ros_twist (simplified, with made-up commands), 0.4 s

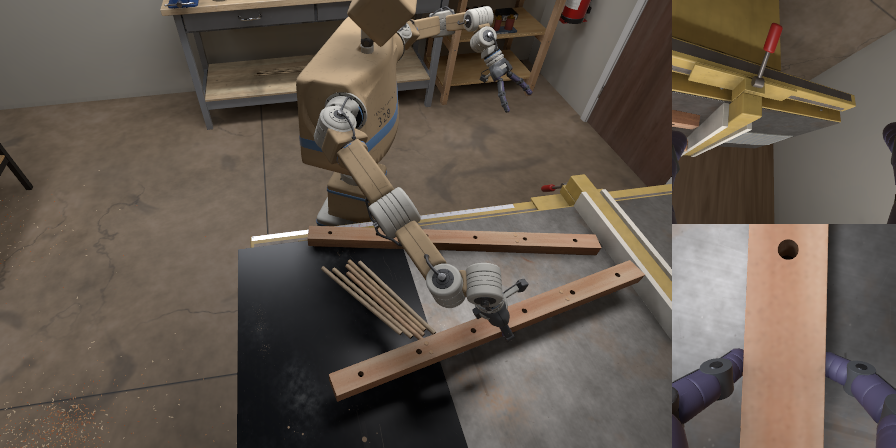R 531 -535 81, 31 27 -91, 66 -75 0, 43, tips 0 -30 145, 0 29 146. L 479 301 168, 69 -32 -64, 42 91 0, 126, tips 0 75 146, 0 -74 147. Base. Camera 364 -1116 987, -25 61 -75, 93 35 -2

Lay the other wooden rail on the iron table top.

right_twist: {linear: {x: -0.013, y: -0.012, z: -0.097}, angular: {x: -0.01, y: 0.01, z: 0.04}}
right_gripper: {position: 0.028}
right_thumb: {thumb_x: 0.000, thumb_y: 0.000, thumb_z: 0.000}
right_index: {index_x: 0.000, index_y: 0.000, index_z: 0.000}
left_twist: {linear: {x: 0.000, y: 0.000, z: 0.000}, angular: {x: 0.00, y: 0.00, z: 0.00}}
left_gripper: {position: 0.126}
left_thumb: {thumb_x: 0.000, thumb_y: 0.000, thumb_z: 0.000}
left_index: {index_x: 0.000, index_y: 0.000, index_z: 0.000}
cmd_vel: {linear: {x: 0.000, y: 0.000}, angular: {z: 0.000}}
